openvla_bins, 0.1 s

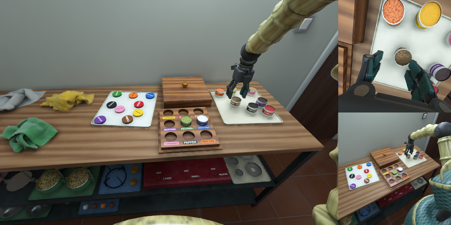R 369 -102 823, 0 76 65, 100 -5 6, 67. Base. Head 1 41. Camera 1382, 0 -75 -66

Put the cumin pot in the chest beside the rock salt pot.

131 130 133 128 128 128 152 128 128 128 128 128
